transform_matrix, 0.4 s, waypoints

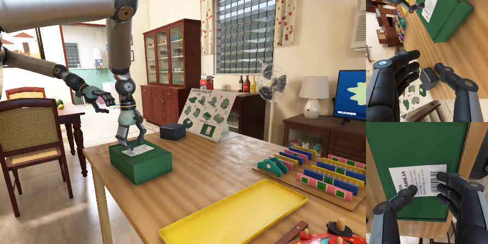R 503 -9 118, 4 1 -100, -99 -16 -4, 35, tips 0 -27 145, 23 25 146, 0 26 147, -23 25 146. L 491 266 236, 49 -67 -56, -35 44 -83, 27, tips 0 23 145, 23 -21 146, 0 -22 146, -23 -21 147. Base. Camera 214 -800 411, 54 80 -25, 82 -57 -4
right matrix: 0.162 -0.986 0.042 0.503 -0.987 -0.162 0.006 -0.009 0.001 -0.043 -0.999 0.118; gripper: 0.035; thumb: 0.000 -0.027 0.145; index: 0.023 0.025 0.146; middle: 0.000 0.026 0.147; ring: -0.023 0.025 0.146
left matrix: -0.800 -0.348 0.489 0.491 -0.600 0.435 -0.672 0.266 0.021 -0.830 -0.557 0.236; gripper: 0.027; thumb: 0.000 0.023 0.145; index: 0.023 -0.021 0.146; middle: 0.000 -0.022 0.146; ring: -0.023 -0.021 0.147
base: 0.000 0.000 0.000

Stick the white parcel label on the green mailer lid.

right matrix: 0.160 -0.986 0.045 0.503 -0.987 -0.159 0.007 -0.008 0.000 -0.045 -0.999 0.101; middle: 0.000 0.026 0.148
left matrix: -0.800 -0.348 0.489 0.491 -0.600 0.434 -0.672 0.266 0.022 -0.831 -0.556 0.236; gripper: 0.026; thumb: 0.000 0.022 0.146; middle: 0.000 -0.021 0.146; ring: -0.023 -0.022 0.147
